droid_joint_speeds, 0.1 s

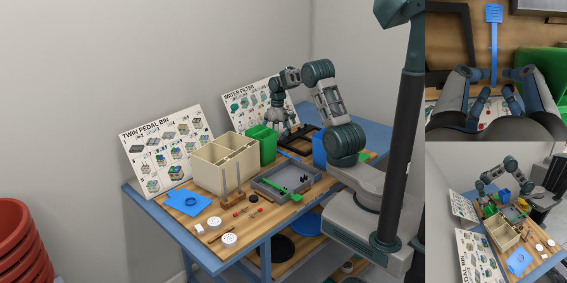R joints 8 10 33 89 -13 60 -53, 645 -109 91, 1 12 -99, 69 72 9, 41, tips 0 -30 157, 30 0 158, 0 30 158, -30 0 158. Torso joints 574. Base. Camera -431 1003 926, 72 -50 -48, -61 -79 -10

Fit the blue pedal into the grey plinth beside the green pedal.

[0.02, 0.00, 0.11, 0.01, -0.04, -0.10, -0.03, 0.75, 0.000, 0.000, 0.000, 0.000, 0.000, 0.000, 0.000, 0.000, 0.000, 0.000, 0.000, 0.000, 0.000, 0.000, 0.000, 0.00]
